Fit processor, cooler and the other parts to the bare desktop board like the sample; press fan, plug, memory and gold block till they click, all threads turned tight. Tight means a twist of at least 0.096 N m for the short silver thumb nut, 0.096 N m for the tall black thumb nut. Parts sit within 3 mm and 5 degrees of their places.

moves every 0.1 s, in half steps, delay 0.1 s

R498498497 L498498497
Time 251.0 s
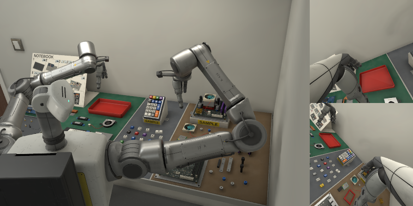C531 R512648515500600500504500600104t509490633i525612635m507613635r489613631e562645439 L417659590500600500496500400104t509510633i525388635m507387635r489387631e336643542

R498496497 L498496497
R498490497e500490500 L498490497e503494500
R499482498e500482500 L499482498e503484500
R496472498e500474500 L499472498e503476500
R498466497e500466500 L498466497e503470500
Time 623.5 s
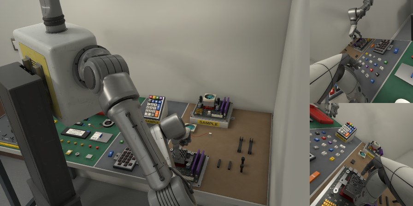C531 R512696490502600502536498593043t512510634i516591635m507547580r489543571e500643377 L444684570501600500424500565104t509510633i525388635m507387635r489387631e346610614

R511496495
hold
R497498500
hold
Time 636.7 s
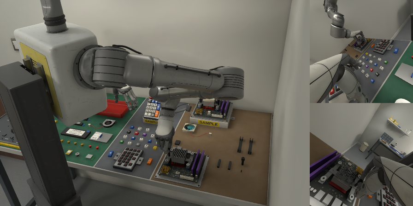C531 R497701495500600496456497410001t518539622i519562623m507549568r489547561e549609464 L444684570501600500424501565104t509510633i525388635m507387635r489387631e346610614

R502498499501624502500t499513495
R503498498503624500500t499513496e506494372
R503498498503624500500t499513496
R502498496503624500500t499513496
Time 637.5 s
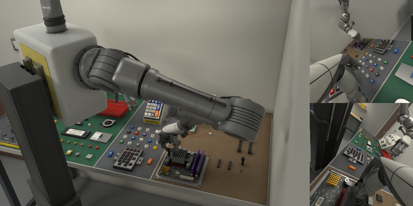C531 R498701495498600499419499559000t518539622i519563623m507549568r489547561e547610413 L444684570501600500424501565104t509510633i525388635m507387635r489387631e346610614

R496498495504610499500t499511496
R496498495503610498500t499512496
R498498497502614496500t499512495
R498498497501618494500t499512495
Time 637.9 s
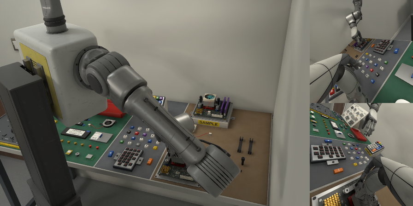C531 R499701494497600501483498599000t518539622i519563623m507549568r489547561e524629387 L444684569500600500424500565104t509510633i525388635m507387635r489387631e346610614

R498498497501624494500t499512495
R498498497501626494500t499512496
R496498495498626494500t499512496
R498498497496626495500t499512496
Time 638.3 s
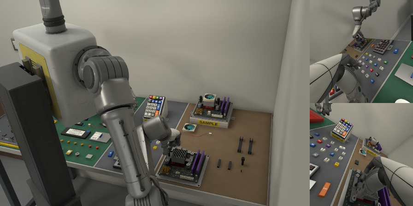C531 R498701494500600503571498570000t518539622i519563623m507549568r489547561e469663388 L443684569501600500424500565104t509510633i525388635m507387635r489387631e346610614

R496498498498626497500t499512495e320566643
R496498498498626497500t499512495e381544649
R496498498496624498500t499512495e411530656
R496498498496620498500t499512496e435520656
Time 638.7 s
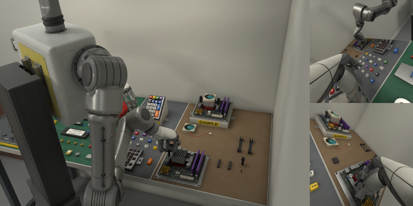C531 R498701494501600501600499501001t518539622i519562623m507549568r489547561e445672409 L443684570501600500424501565104t509510633i525388635m507387635r489387631e346610614

R494496499497606500500t499508497i501493497e481514627
R497496500497566500500t500502500i500499500e516510573
R500496497497516500500t500499500i500501500e531506512
R500494497499450498500
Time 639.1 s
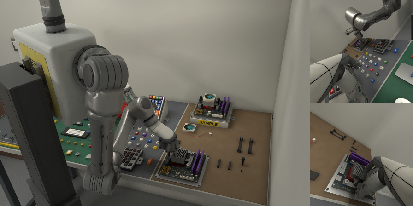C531 R498701494501600499583498444002t518538622i519563623m507549568r489547561e438676432 L444684570501600500424501565104t509510633i525388635m507387635r489387631e346610614

R503494498499402498500i500501500e577494378
R503496498500380500500t500500499
R503498498501376502500t500499500i500502500e627460348
R502498499501374502500
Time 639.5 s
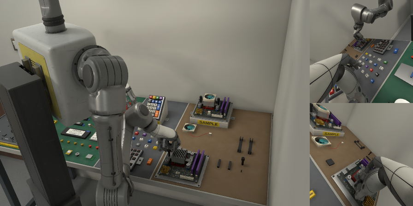C531 R498700494502600499600498506005t517536622i519564623m507549568r489547561e452674413 L443684569501600500424501565104t509510633i525388635m507387635r489387631e346610614

R500496500501374502500t500499500i500501500e670414369
R500496500501374502500
R500496500502374503500e697370424
R497496500502374503500m500499504r500498504
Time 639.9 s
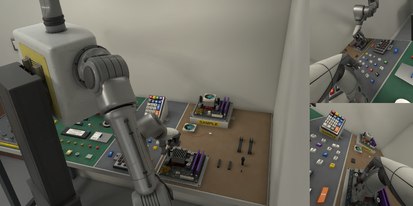C531 R498701494502600500550499587006t517535622i519566623m507549568r489547561e494653385 L444684570501600500424500565104t509510633i525388635m507387635r489387631e346610614

R497496500504374505500i500501500m500499506r500499506
R498496501504378505500m500500506r500499506
R502496499501382504500m499500506r500499505e662358573
R502494499500388503500m499499506r500498504e629384589
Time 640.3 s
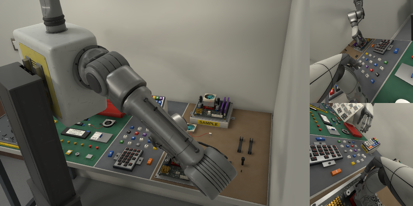C531 R498701494501600501467499595006t517535622i519567623m507548575r489545568e530624391 L444684570500600500424500565104t509510633i525388635m507387635r489387631e346610614

R498494501501392504500m500499504r500499503
R497494502501392504500m500500502e604398642
R501494502500388503500m500500501r500500501
R496494501498380501500
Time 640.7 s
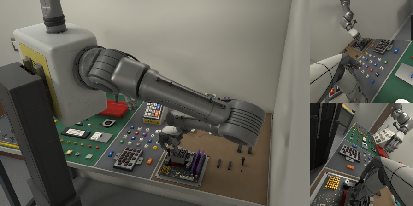C531 R498701494499600501416499555006t517535622i519567623m507547579r489544571e546609408 L444684569500600500424500565104t509510633i525388635m507387635r489387631e346610614

R494494502498376501500m500500501
R493494500497374502500
R493496500497374502500
R494498499497372500500
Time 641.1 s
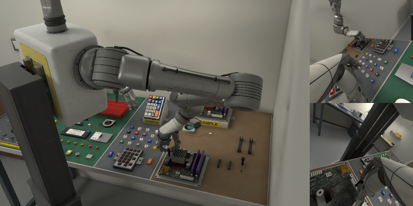C531 R498700494498600500404499473006t517535622i519567623m507547580r489544571e554602436 L444684570500600500424500565104t509510633i525388635m507387635r489387631e346610614

R496498498497374500500
R496498498497374500500e478500630
R496498498499374498500
R498498497499372498500
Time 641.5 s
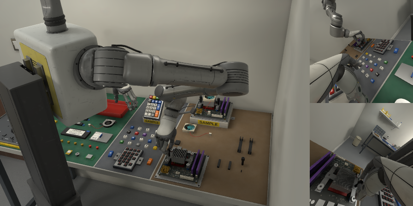C531 R497700494499600499459498409006t517535622i519567623m507547580r489544571e551603461 L444684570500600500424500565104t509510633i525388635m507387635r489387631e346610614

R498498497499374498500t500499500
R498498497499374498500i500497500
R500498497500374497500i500496500
R500498497502404499500i500495500
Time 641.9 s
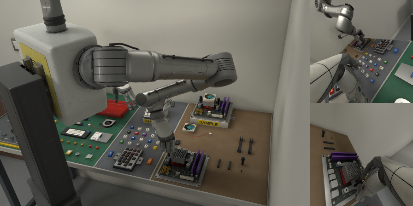C531 R497700494500600498544498410006t517534622i519566624m507547580r489544571e545603480 L443684570500600500424500565104t509510633i525388635m507387635r489387631e346610614

R499498498500452500500i500495500
R499500498500486500500i500495500
R499500498t500502500i500498499
Rt500506498i501495496m500500498r500500498
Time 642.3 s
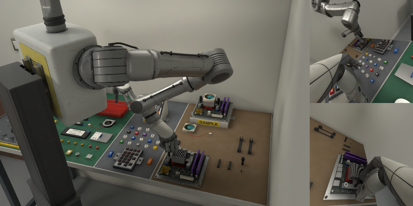C531 R498700494501600498570498429004t517534622i519562624m507547580r489544571e542602486 L444684570501600500424500565104t509510633i525388635m507387635r489387631e346610614

R497498500500522500500t501511497i502490494m500500496r500500497
R497500500500568500500t501513495i503487493r500500497
R497498500500606500500t501512496m500500497r500500497
R500498500500622500500t501512496i502486493m500500497r500500497
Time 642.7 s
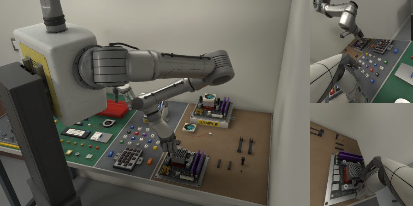C531 R497700494501600498546498411000t518537621i520562623m507547576r489544568e543603484 L443684570501600500424501565104t509510633i525388635m507387635r489387631e346610614

R500498500500624500500t501512496m500500497r500500497
R500498500500624500500t501512496m500500497r500501497
R500498500500626500500t501512496m500500497r500501497e529498400
R502498499501626502500t501512496m500500497r500501497
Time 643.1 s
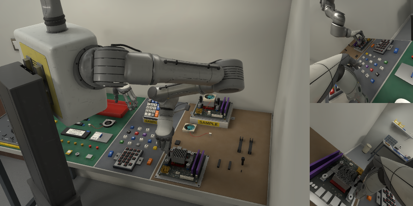C531 R497700494500600498463498407000t518537621i519561623m507547572r489544564e549604468 L444684570501600500424501565104t509510633i525388635m507387635r489387631e346610614

R502498499501626502500t501512496m500500497
R503498498501626502500t501512496m500501498r500501498
R503498498501624502500t501512496m500501498e503492372
R503500498502624499500t501512496m500501499r500502499
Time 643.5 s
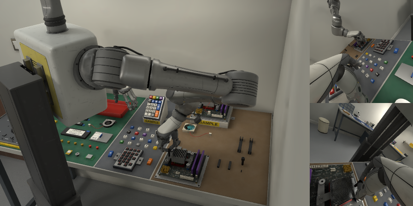C531 R497700495499600499405498470001t518537621i519561623m507547569r489545561e553604444 L444684570501600500424501565104t509510633i525388635m507387635r489387631e346610614

R505500496502624499500t501512496m500501499
R504498495503622500500t501512496
R501498494504618502500t501512496
R499498496504612502500t501512496
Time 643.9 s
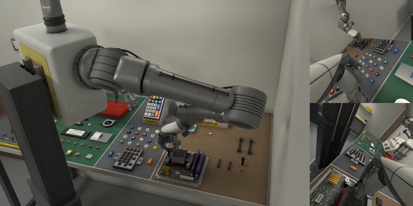C531 R498700495499600499414500552001t518538621i519561623m507549568r489547560e550604418 L443684570501600500424501565104t509510633i525388635m507387635r489387631e346610614

R500500493504608499500t501512496
R500500493503610498500t501512496e380608382
R498500494503614498500t501512496e363618407
R496500495503620498500t501511496
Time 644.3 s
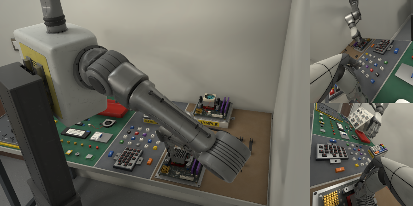C531 R498700495499600500474499597001t518538621i519562623m507549568r489547560e532622392 L444684569501600500424501565104t509510633i525388635m507387635r489387631e346610614

R496500495502626496500t501511496
R498500494502628496500t501512496e298650504
R496498495499626496500t501511496
R498500497499626496500t501511496
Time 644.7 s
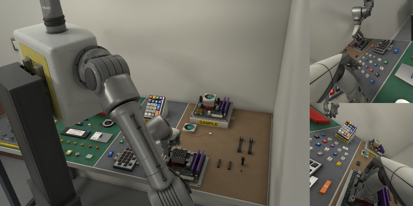C531 R498700494500600502556498583001t518538621i519562623m507549568r489547560e497651383 L444684569500600500424500565104t509510633i525388635m507387635r489387631e346610614

R498500497498626497500t501511496e316602614
R496500495498626497500t501512496
R496500498498626497500t500512496e361556653
R496500498499624498500t500512496
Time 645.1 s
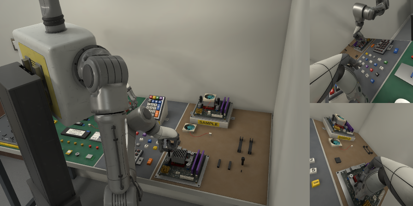C531 R498700494501600501600499510001t518538621i519561623m507549568r489547560e460671403 L444684570501600500424500565104t509510633i525388635m507387635r489387631e346610614

R496498498499616498500t500510496i502489494e413520655
R496498498497582500500t500504499i501495498
R497500500497540500500t500499500i500501500
R500500497497476500500
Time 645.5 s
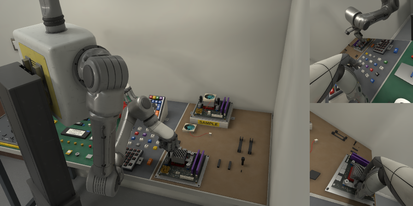C531 R498700494501600499583498444003t518537622i519563624m507549568r489547560e440676433 L444684570501600500424501565104t509510633i525388635m507387635r489387631e346610614

R502500496499418498500t500499500e556496397
R501498494500386500500t500499500i500500499e592484351
R501498494500378500500t500498500i500501500
R500498497501374502500e638446350
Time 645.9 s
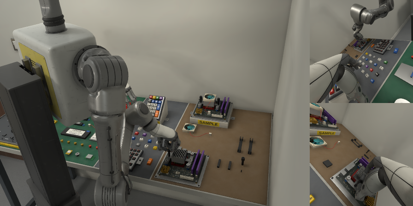C531 R498700494502600499600498497005t517535622i519564624m507549568r489547560e450675416 L443684570501600500424501565104t509510633i525388635m507387635r489387631e346610614

R500500500501374502500
R500498500502374503500t500501500e679400382
R500498500502374503500t500502500
R499496498502376503500i500500499e699358444
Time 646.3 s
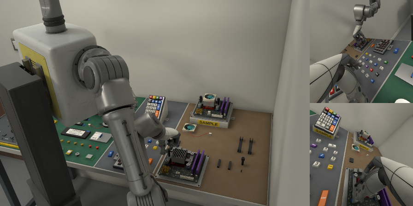C531 R498701494502600500566499575006t517535622i519565624m507549568r489547560e480661389 L444684570501600500424501565104t509510633i525388635m507387635r489387631e346610614

R500496500502376503500
R500496500502376503500
R502498499501380504500e674350562
R503496498501386504500e638376580
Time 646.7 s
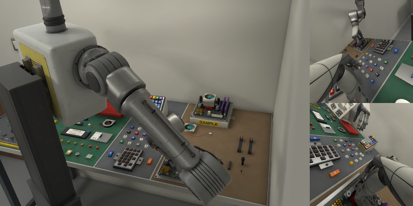C531 R498701494502600501484499599005t517536622i519565623m507549568r489547560e519634386 L444684569500600500424500565104t509510633i525388635m507387635r489387631e346610614

R503496500501394504500e609400596
R498494501501392504500e602404624
R498494501498386504500i500499500
R498494501497380502500e570438657
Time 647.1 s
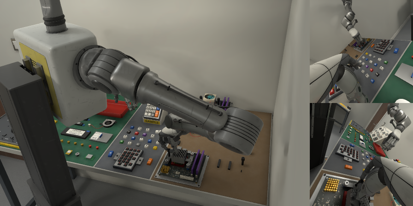C531 R498701494500600502414499552005t517536622i519565623m507549568r489547560e547608412 L444684569500600500424500565104t509510633i525388635m507387635r489387631e346610614

R497494502497376502500
R494496499497374502500i500498500
R494494499497374502500
R496496498497374500500e499504642
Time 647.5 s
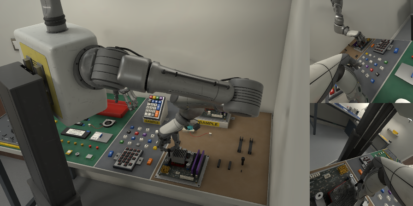C531 R498701494498600500405498468004t517536622i519564623m507549568r489547560e553605439 L444684570500600500424500565104t509510633i525388635m507387635r489387631e346610614

R496496498497374500500
R496498498497374500500i500501500
R496498498497374500500e476500624
R496498498499374498500
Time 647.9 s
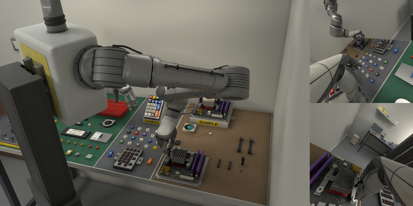C531 R497701494498600499453498411005t517535622i519564623m507549568r489547560e551605458 L444684570500600500424500565104t509510633i525388635m507387635r489387631e346610614

R498498497500374497500t500501499e468486610
R498498497500376497500t500499500i500498500m500498513r500496511
R500498497499376498500i501496500e466484589
R500498497499394498500i501496501
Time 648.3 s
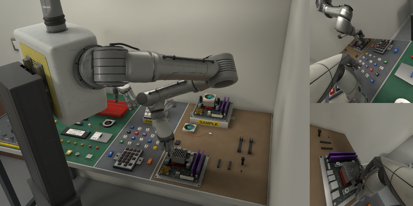C531 R497701494500600498538498407004t517535622i519564624m507546575r490544566e546603478 L443684570501600500424500565104t509510633i525388635m507387635r489387631e346609614

R500496497500438497500i500499499
R499498498502478499500t500506499i500494497m500501498r500501499
Rt501511497i502489494m500500496r500500497
Rt501513496i503486493r500500497
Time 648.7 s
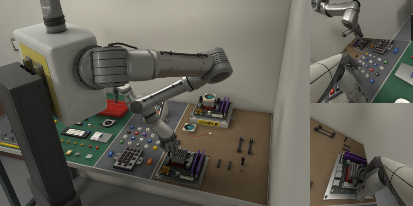C531 R497700494501600498570498429002t517536622i519562624m507547579r489544570e542602487 L444684570501600500424500565104t509510633i525388635m507387635r489387631e346610614

R500498500500518500500t501512496m500500497r500500497
R500498500500562500500t501513496i502486493m500500497r500500497
R500500500500602500500t501512496m500500497r500500497
R501500502500622500500t501512496m500500497r500501497
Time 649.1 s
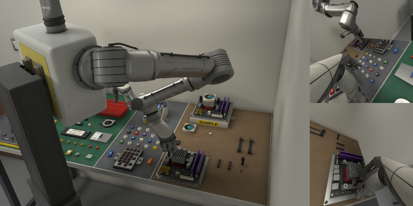C531 R497700494501600498549498413000t518538621i519561623m507547575r489543566e543602485 L443684570501600500424501565104t509510633i525388635m507387635r489387631e346610614

R503500500500626500500t501512496m500500497r500501497
R503498500500626500500t501512496m500500497r500501497
R503498500500626500500t501513496m500500497
R504500499500626500500t501513496m500501497r500501498
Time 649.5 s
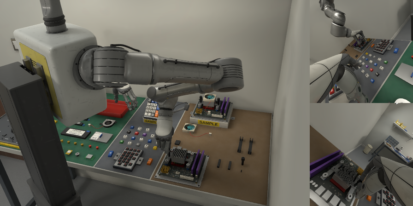C531 R497700494500600498465498406000t518538622i519561623m507547571r489545562e549604469 L444684570501600500424501565104t509510633i525388635m507387635r489387631e346610614

R503500498501626502500t501513496e519498377
R505500496501626502500t501513495m500501499r500502499
R504500495501626502500t501513495m500501499
R505500494501626502500t501513496e494496363
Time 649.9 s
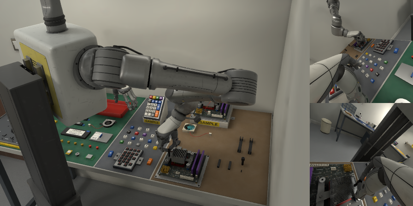C531 R497700495499600499406499467001t518538622i519561624m507548568r489546560e553604446 L444684570501600500424501565104t509510633i525388635m507387635r489387631e346610614

R504500492503626500500t501513496e484496363
R502500493503624500500t501512496e469514359
R501500492503618500500t501512496
R499500491504612502500t501512495
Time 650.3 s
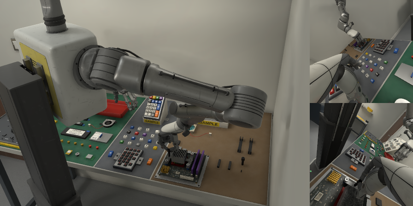C531 R498700495499600500419500558001t518538622i519561624m507549568r489547560e548607412 L444684570501600500424501565104t509510633i525388635m507387635r489387631e346610614

R497500492503608500500t501512495
R497500492503610500500t501512495e383606380
R495500494503616498500t501512496e362618402
R494500495503620498500t501512496e334636425
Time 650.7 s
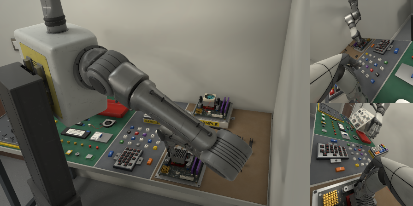C531 R499700495499600500472499596001t518538621i519562624m507549568r489547560e532622393 L444684569500600500424500565104t509510633i525388635m507387635r489387631e346610614

R495500494503624498500t501512496e309652456
R495500494502626496500t501513496e297652497
R495500496500628497500t501512496e295644541
R495500496500628497500t501512495i503486492
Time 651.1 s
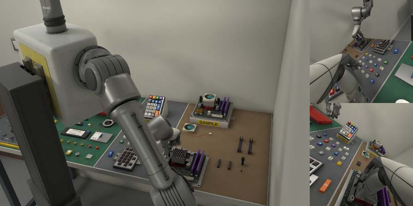C531 R499700494500600502554499584001t518538622i519562624m507549567r489547560e498649383 L444684569500600500424500565104t509510633i525388635m507387635r489387631e346610614

R494500499498628497500t501512495e313608614
R494500499498626497500t501512495
R496500501498626497500t501512496e359560652
R496500501499624498500t501513496
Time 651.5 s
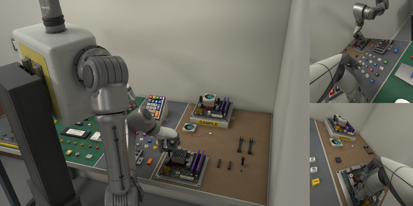C531 R498700493501600501599499512001t518538621i520561623m507549568r489547560e461671402 L444684570500600500424500565104t509510633i525388635m507387635r489387631e346610614

R496500501497618500500t501512496i502488494e408520659
R496500501497588500500t500505498i500494497
R498500501497546500500t500500499i499500500
R502500499499482498500t500499500
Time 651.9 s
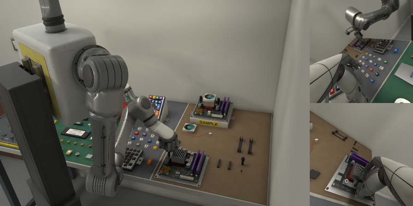C531 R498700494501600499583498445002t518538621i520562624m507549568r489547560e441676431 L444684570501600500424501565104t509510633i525388635m507387635r489387631e346610614

R502500496499422498500t500498500i501500499e554498401
R501500494500388500500i501500499e591486353
R501500494500378500500t499498500i500501499
R500500497501376502500e635448350
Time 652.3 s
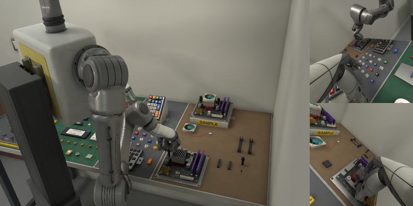C531 R498700494502600499600497495005t517535621i520564623m507549567r489547560e450675417 L443684570501600500424501565104t509510633i525388635m507387635r489387631e346610614

R500500500501374502500
R500498500502374503500t500501500e678404381
R500496500502376503500
R500496497502376503500i500501500m500499503r500499502e700362441
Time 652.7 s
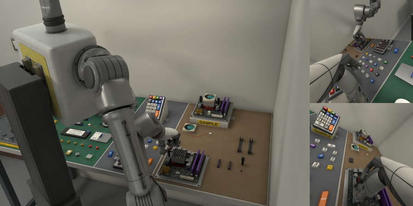C531 R498701494502600500567498574006t517535621i519564623m507549568r489547560e480662390 L444684570501600500424501565104t509510633i525388635m507387635r489387631e346610614

R500496497502376503500i500502500m500499505r500498504
R502498499501376504500
R502498499501380504500t500500501m500500503r500499503
R504496499501388504500i499501501m500499505r500499504e639374582
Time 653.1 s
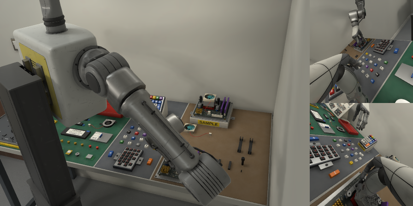C531 R498701494502600501486499599005t517535621i519566623m507548572r489545564e518634385 L444684569500600500424500565104t509510633i525388635m507387635r489387631e346610614

R504494499501394504500t500499501m500499506r500499505e607400593
R498494501501392504500r500499504e599408619
R498496501500386503500m500500503r500500503
R497496502497380502500r500500502
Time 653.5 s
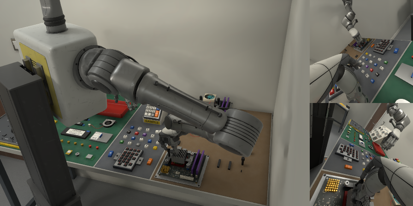C531 R498701494500600502421499562006t517535622i519567624m507547578r489544569e542613403 L444684569500600500424500565104t509510633i525388635m507387635r489387631e346610614

R497494502497376502500e546468655
R494494502497374502500
R493494500497374502500
R494494499496376501500e500504643
